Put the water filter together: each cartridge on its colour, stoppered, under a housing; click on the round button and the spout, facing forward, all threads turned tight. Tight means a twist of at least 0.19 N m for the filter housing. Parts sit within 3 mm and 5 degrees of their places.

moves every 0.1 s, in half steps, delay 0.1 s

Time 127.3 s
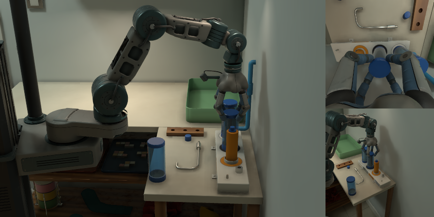C523 R558663599500600500584500555052t500464657i536500658m500536657r464500658e490577586

R500500500500598500500
R500500500500596500500
R500500500500582500500e502500502
R500498500500568500500
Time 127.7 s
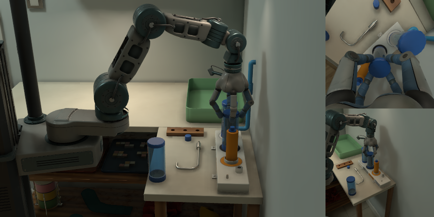C523 R558663599500600500599500488052t500464657i536500658m500536657r464500658e490577589

R500498500500560500500
R500498500500560500500
R500498500500560500500
R500498500500560500500
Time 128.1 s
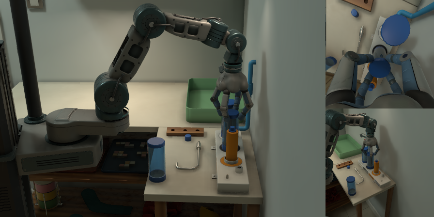C523 R558663599500600500583500444052t500464657i535500658m500536657r464500658e490577589

R500498500500560500500
R500498500500558500500
R500500500500486500500
hold
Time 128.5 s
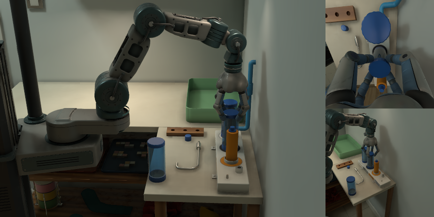C523 R558663599500600500554500416051t500465657i535500658m500536657r464500658e490576591

hold
hold
hold
R500500500500516500500
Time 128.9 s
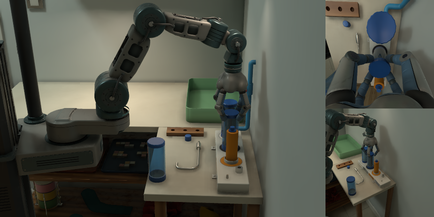C523 R558663599500600500566500425051t500466657i535500658m500536657r464500657e490576590

R500500500500530500500t500508498i485500495m500486495r515500495
R500500500500524500500t500503499i495500498m500495498r505500498
R500502500t500499500i501500500m500501500r499500500
Rt500497500i503500500m500503500r497500500
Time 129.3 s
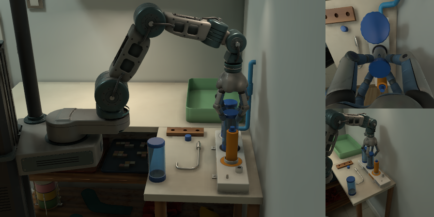C523 R558663599500600500556500417052t500465657i535500658m500536657r464500658e490576591

Rt500495500i505500500m500505500r495500500
Rt500492500i509500500m500507500r493500500
Rt500494500i507500500m500505500r495500500
Ri504500500
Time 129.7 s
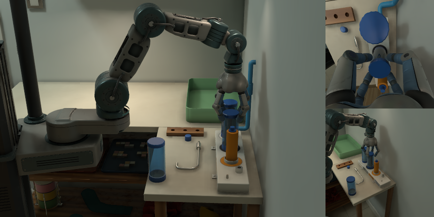C523 R558663599500600500555500416063t500459657i541500658m500541657r459500658e490576591

R500486498500498500500
R498462498500490500500
R479450489500474500500
R450458475500450500500
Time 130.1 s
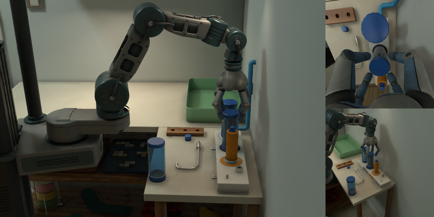C523 R558660599500600500557500418069t500456657i544500658m500544658r456500658e489576591

R423474461500434500500t500499501m500501500r499500500
R409488452500430502500
R403498450500432502500t500499500i501500499m500501500r499500500
R401500450500434502500
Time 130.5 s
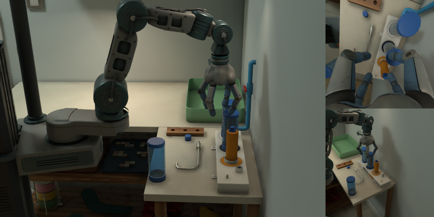C523 R544653592501600500586499449070t500455658i544500658m500545658r455500658e475570585

R401500450500434502500t500499500m500501500r499500500
R401500448500432502500i501500500
R401500448500432502500t500499500m500501500r499500500e405500452
R401500448500434502500r499500500e403506452
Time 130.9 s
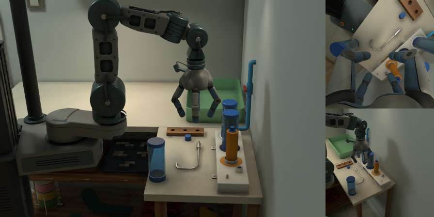C523 R524654581501600500600499495072t500454658i545500657m500545658r455500658e454567576

R401500448500434502500t500499500i501500500m500501500r499500500
R403500450500432502500r499500500
R411510454498432502500t500499500i502500500m500501500r499500500
R425526461498434502500m500501500r499500500
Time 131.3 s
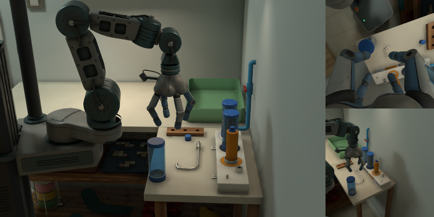C523 R503653571501600500591499542074t500453658i546500657m500546658r454500658e433570567

R450536475500444502500
R477538489500462502500e496496474
R494528498500480502500e513490477
R500514500
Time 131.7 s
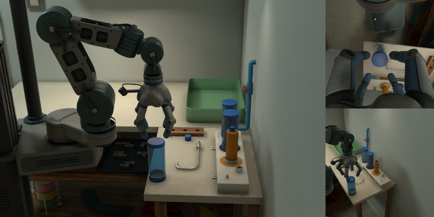C523 R492660565501600500567499574075t500453658i547500657m500547658r453500658e424571561

R500502500500498500500
hold
hold
R502530500e520492493
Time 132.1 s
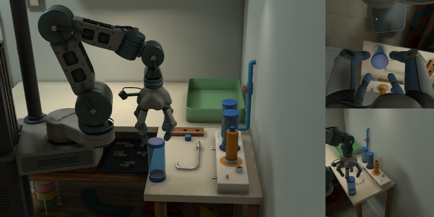C523 R492662565500600500564500577075t500453658i547500657m500547658r453500658e425571559

R502556500e537486486
R502552500e535488484
R500532500e521494489
Re510498493
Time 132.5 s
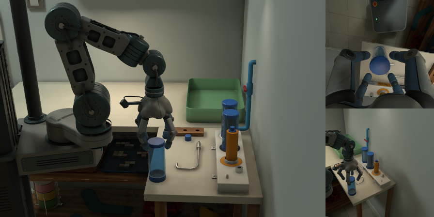C523 R492670565500600500565500576075t500453658i547500657m500547658r453500658e430568557

R498504500
R500500500
Rt500506500i494500500m500494500r506500500
Rt500512500i488500500m500488500r512500500
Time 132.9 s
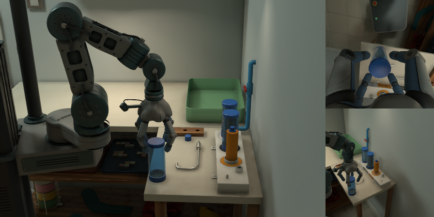C523 R492672565500600500565500576075t500453658i547500657m500547658r453500658e431568556

Rt500512500i488500500m500488500r513500500
Rt500511500i488500500m500489500r511500500
Rt500503499i497500499m500496499r504500499
Rt500506497i491500497m500489496r511500496
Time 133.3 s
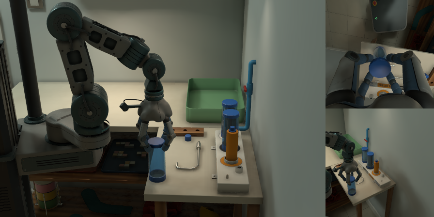C523 R492671565500600500565500576054t500464658i537500658m500537658r463500659e431568556

Rt500511495i484500493m500482492r518500492
Ri483500494m500482493
Ri483500494
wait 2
R500468500500488498500e481502487
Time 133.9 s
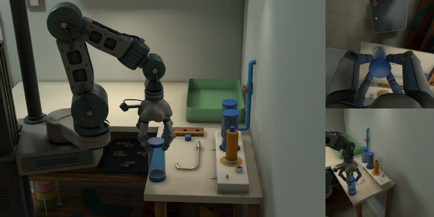C523 R492672565500600500565500576052t500465657i536500657m500536657r465500657e431568556

R502436500498476496500e464502474
R504410500498460494500e456504471
R510398503498448494500
R522394507496440494500
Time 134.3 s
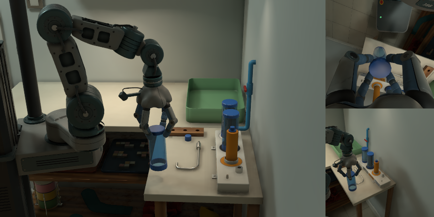C523 R493658565504600499547499588052t500465657i536500657m500536657r465500657e425569552

R535398510494436492500
R553408513492432493500
R567418516492430493500
R581434519490430493500
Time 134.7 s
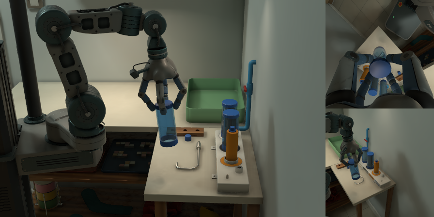C523 R501637567510600498502502600052t500465657i536500657m500536657r465500657e424569551

R591448520490432493500
R600464522488436493500
R604478524487440491500
R608490525487446491500
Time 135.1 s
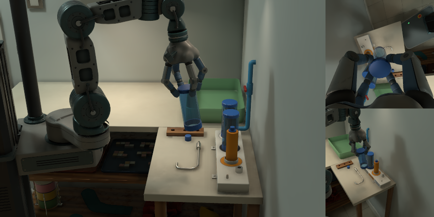C523 R521627571516599497456510589052t500465657i536500657m500536657r465500657e439567557

R608496523488450493500
R604502522488454495500
R593506520490460495500
R561510514492470495500
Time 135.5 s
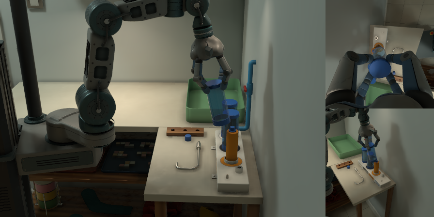C523 R542626576520598495428518567052t500465657i536500657m500536657r465500657e457568565

R528512506496482494500
R506506502498492496500
hold
hold
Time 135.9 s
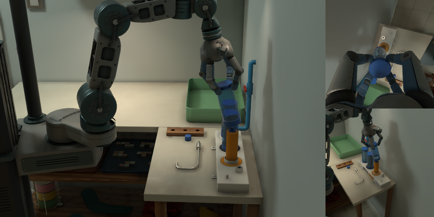C523 R548628577523597495421522558052t500465657i536500657m500536657r465500657e463569567

hold
R500500498
R504506498500500502500
R510518495500500506500
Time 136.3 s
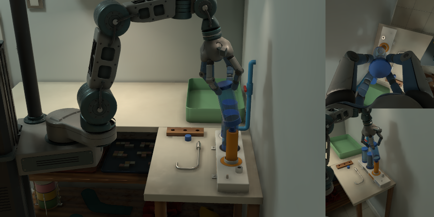C523 R548628577523597495421522558052t500465657i536500657m500536657r465500657e463569567

R516532495503500510500
R520544495505500516500
R524554494505500520500
R532566492505500522500
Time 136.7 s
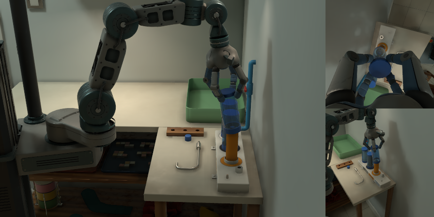C523 R551635576514599497420513558052t500465657i536500657m500536657r465500657e469571568

R530572494503500522500
R522570495503500516500
R512564497503500510500
R504558500
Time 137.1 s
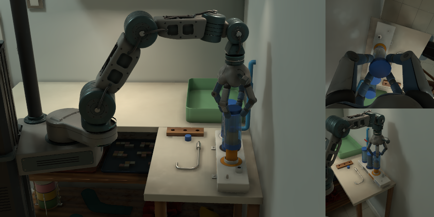C523 R556650575500600499419501558052t500465657i536500657m500536657r465500657e484578568

R500546500
R500530500
R498516500
hold
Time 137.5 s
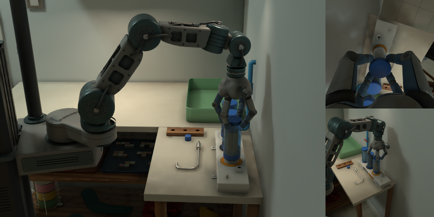C523 R556659575499600500419499558052t500465657i536500657m500536657r465500657e487580567

R500500500
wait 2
R500500500
R498502500
R498506500
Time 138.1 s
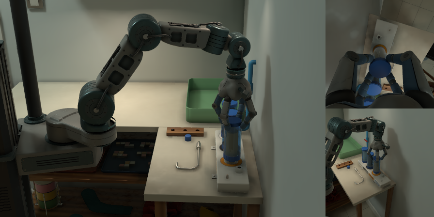C523 R556659575499600500419500558052t500465657i536500657m500536657r465500657e486580567

R498508500
R500508500500508500500
R500510500500542500500
R500506498500582500500i483500493m501482493r516500494
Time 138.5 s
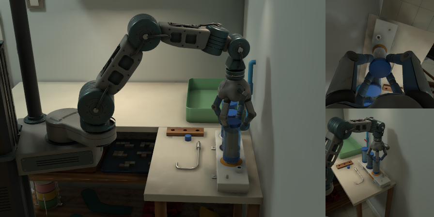C523 R556661575499600500420500560052t500465657i536500657m500536657r465500657e487580567

R500508500500602500500
R500506500498608500500
R500506500498608500500
R500506500500608500500
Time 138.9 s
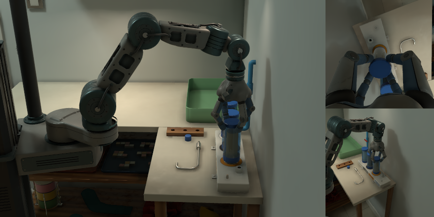C523 R556661575500600500473500596052t500465657i536500656m500536657r465500657e487579568

R500508500500608500500
R500508500500608502500
R500506500500608502500
R500506500498608502500
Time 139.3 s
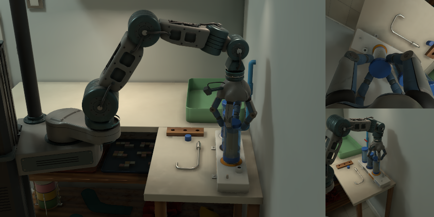C523 R556661575500600500547500588052t500465657i536500656m500536657r465500657e487578570

R500506500498608500500m501483494r516500495
R500506500500608500500
R500506500500608500500
R502504500500608502500
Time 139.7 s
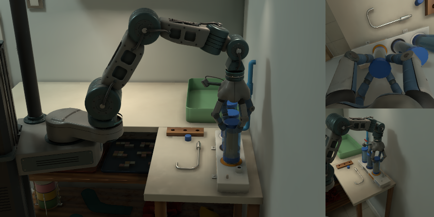C523 R556661575500600500595500530052t500464657i536500656m500536657r465500657e487577572

R502504500500608502500m501483494
R502504500500606500500
R502504500498606500500
R502504500498608500500
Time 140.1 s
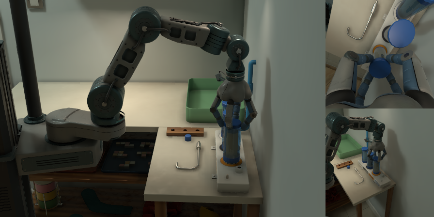C523 R556661575499600500590501455052t500464657i536500656m500536657r465500657e487576575

R502504500500608500500
R502502500500608500500
R502502500500608500500
R502502500500602500500
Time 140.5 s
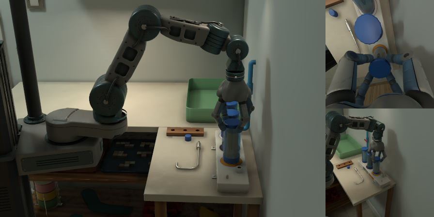C523 R556661575499600500533500406052t500464657i536500656m500536657r464500657e488576578

R500502500500566500500
hold
hold
hold
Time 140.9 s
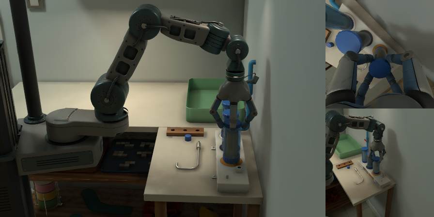C523 R556661575499600500485500401052t500464657i536500656m500536657r464500657e488575580

R500498500t500505498i492500497m501491497r508500497
R502496500t500499500i499500500m500499500r499500500
Rt500498500i502500500m500502500r498500500
R500496500500492498500t500496500i504500500m500504500r496500500
R500498500500454500500t500495500i506500500m500506500r494500500
R500500500500412500500t500495500
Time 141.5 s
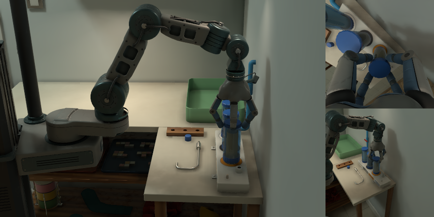C523 R556661575500600500487500401058t500462657i538500656m500539657r461500657e487575580

R500500498500390500500i503500501
R500500500500386500500
R500500500500384500500i501500501
R500500500502384500500
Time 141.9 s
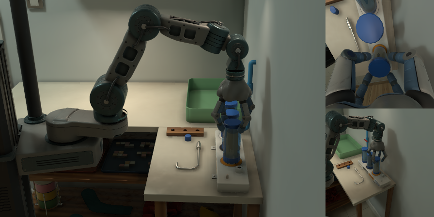C523 R556661575500600500555500417067t500457657i543500657m500543657r456500657e487575578

R500500500502386502500
R500500500500386502500
R500500500500386500500
R500500500500386500500
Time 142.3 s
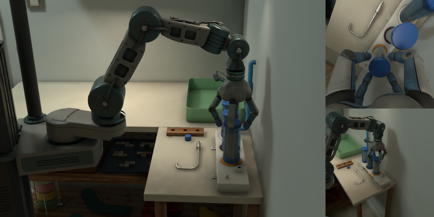C523 R556661575499600500599501485068t500457657i544500658m500543657r456500657e487576575

R500500500502384500500t500500501
R500500500502384500500
R500500500500386500500
R498500500500386500500
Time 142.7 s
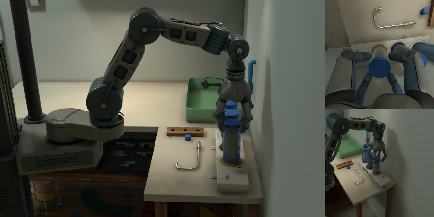C523 R556661575499600500577500563068t500456658i544500658m500543657r456500657e487577573

R500500500500386500500e499508484
R500500498500386500500
R500500498500386500500
R500500502500384500500
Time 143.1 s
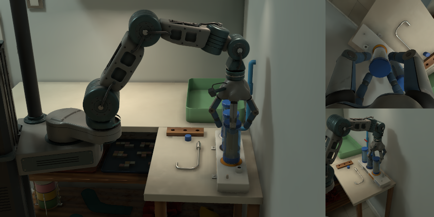C523 R556661575499600500506500600068t500457658i544500658m500543657r456500657e487578570

R500500502502384500500
R500500500502392500500t500507500i494500500m500495501r506500500
R500500498500428500500t500513500i488500500m500489501r512500500
R500500502500476498500i488500500m500489500r512500500
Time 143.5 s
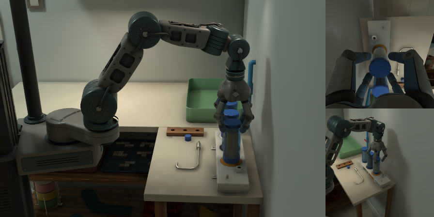C523 R556661575500600500431500573065t500458658i543500658m500542657r457500657e487579569

R500500500500538498500i495500500m500494500r505500500
R500500500500586500500t500504498i495500498m500494498r504500498
R500502500500612500500t500509496i488500495m500487495r511500495
R500502500500616500500t500514494i481500493m500480492r518500493
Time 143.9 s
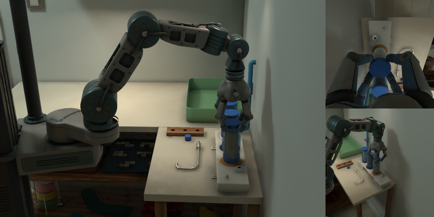C523 R556661575500600500444500583053t500465659i536500658m500537659r464500658e486578569

R500500500500616500500i481500492m500479492r519500493
R500500502500616500500i481500493
R500498502500614500500e500498504
R502498502500614500500
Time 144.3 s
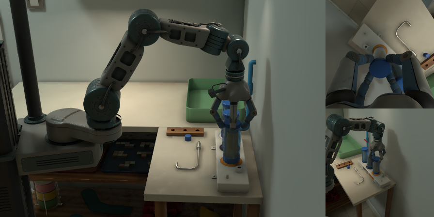C523 R556661575500600500525500597051t500466658i535500657m500536658r465500657e486577571

R502500500500614500500
R502500500500616500500
R502498500500616500500
R502498500500616500500
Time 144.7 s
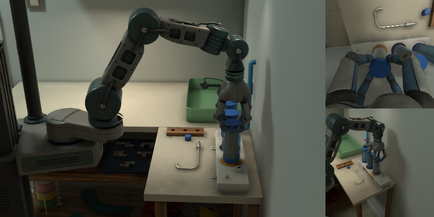C523 R556661575500600500588500548051t500466658i535500657m500536658r465500657e487577572

R502498500500614500500
R502498500500614500500
R502500500500616500500
R502500500500616500500
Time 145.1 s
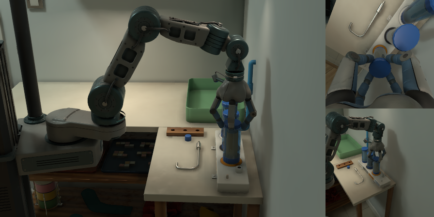C523 R556661575500600500594500467051t500466658i535500657m500536658r465500657e487576575

R502498498500616500500
R502498498500614500500e501500508
R502498498500614500500
R502498498500608500500t500510496i486500495m500485495r514500495
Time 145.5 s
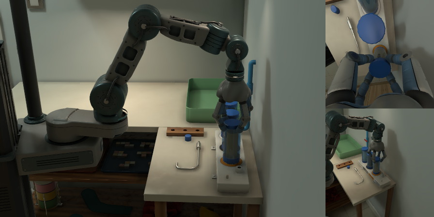C523 R556662576500600500539500408051t500466658i535500657m500536658r465500657e487575578

R502498498500574500500t500503499i495500499m500495499r505500499
R500498498500534500500t500499500i501500500m500501500r499500500
Rt500497500i503500500m500503500r497500500
Rt500496500i505500500m500505500r495500500
